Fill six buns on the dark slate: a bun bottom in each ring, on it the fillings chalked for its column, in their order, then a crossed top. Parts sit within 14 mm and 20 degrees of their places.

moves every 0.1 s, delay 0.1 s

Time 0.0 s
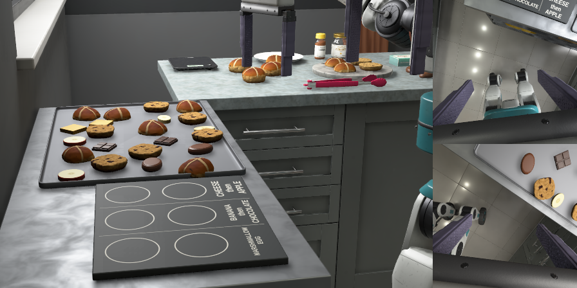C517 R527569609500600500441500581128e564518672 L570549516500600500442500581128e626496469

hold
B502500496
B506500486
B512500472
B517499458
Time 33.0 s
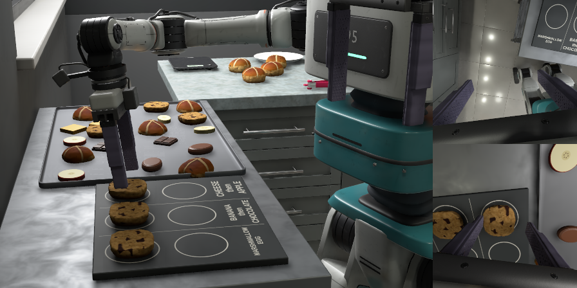C517 R458603533513599499506500600085e473547605 L549549445500600500451500587128e613512418

R510494551500491501500
R511498552500490501500
R510499552501490501500
R510500553501491501500
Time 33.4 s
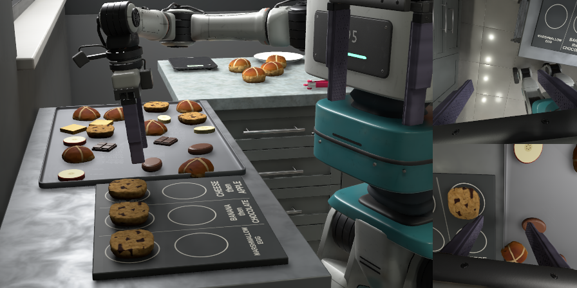C517 R463600558510600500491501600085e480546630 L549549445500600500451500587128e613512418

R510500553500491500500
R510500552500491500500
R511500552501491501500
R511500552501491501500
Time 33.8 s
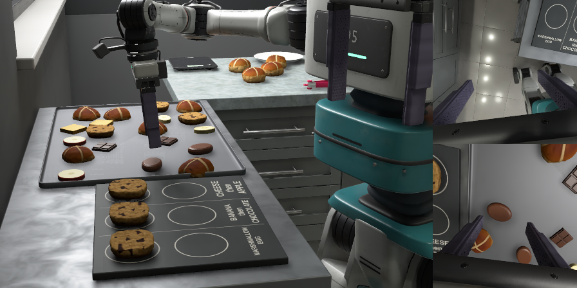C517 R467600580508600501477501597085e494544650 L549549445500600500451500587128e613512418

R510500552500491501500
R510500552500491501500
R510500552500491501500e547493530
R510500551500490501500e547495524
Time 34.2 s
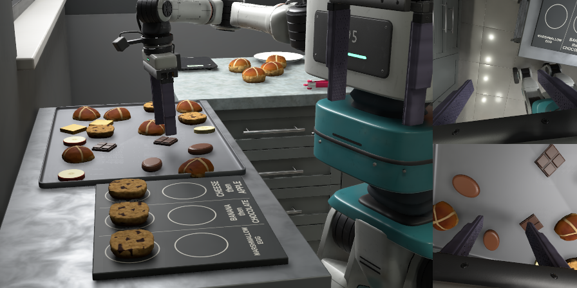C517 R472600603505600502464500593085e514540664 L549549445500600500451500587128e613512419

R510500551500490501500e548496520
R509500552500491502500e549495516
R509500552500491502500e548496512
R510500552500491501500
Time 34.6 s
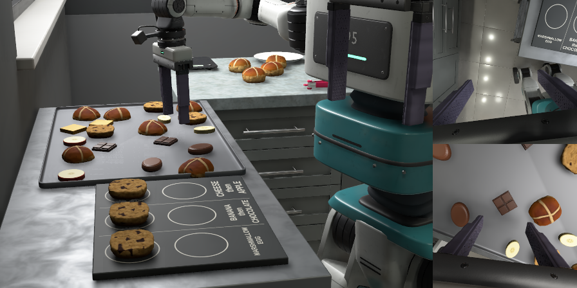C517 R476600626503600501451500587085e536538672 L549549445500600500451500587128e613512419

R510501552500491501500
R510502552500491501500
R510503549500491501500e531500500
R508505544500492501500e526503500
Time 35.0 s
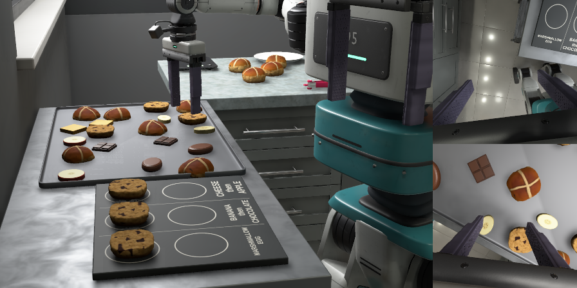C517 R480600645501600501441500581085e549537673 L549549445500600500451500587128e613512419

R506506533500494501500
R504507519500496501500
R502506508
hold
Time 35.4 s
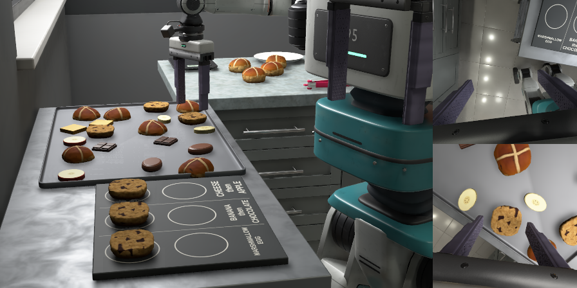C517 R483603660500600499434500575085e558538672 L549549445500600500451500587128e613512418

hold
R500500500
hold
R500504500
R500509500500502500500
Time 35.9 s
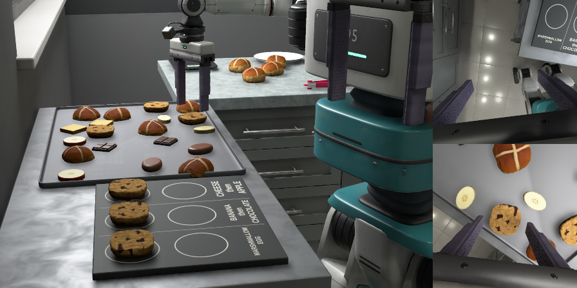C517 R483603661500600500434500575085e558538672 L549549445500600500451500587128e613512418

R500514500500503500500
R500519501
R500518500500501500500
R500512500
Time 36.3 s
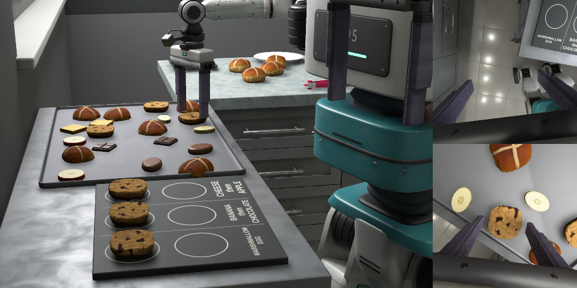C517 R483610661500600500436500577085e557538673 L549549445500600500451500587128e613512418

R500506500
hold
hold
hold
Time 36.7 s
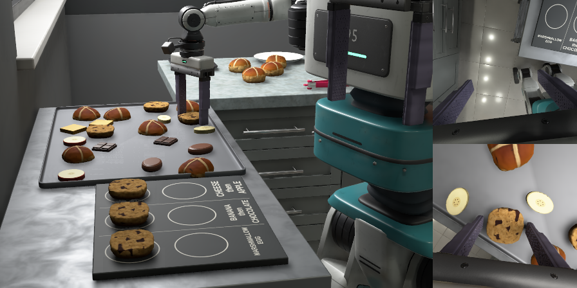C517 R483613661500600500436500577085e557538673 L549549445500600500451500587128e613512418

R500500500500500500474
hold
hold
hold
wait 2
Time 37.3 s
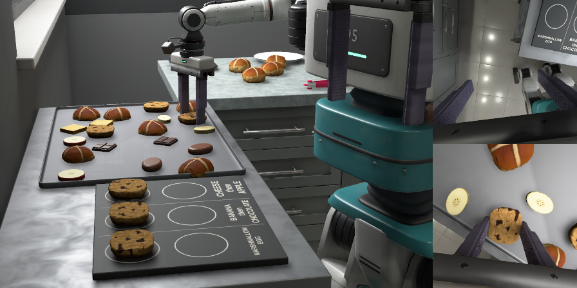C517 R483613661500600500436500577059e557538673 L549549445500600500451500587128e613512418

R500496499
R499488499
R498481491500498500500
R497476478500496500500e493502501
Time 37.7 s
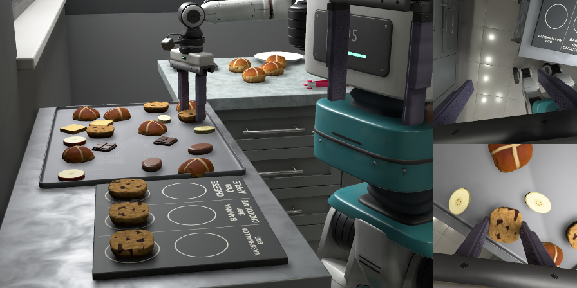C517 R483609660500600500436500577059e557538673 L549549445500600500451500587128e613512418

R496479471500496500500
R496487474500496499500
R499495483500497499500
R499498492
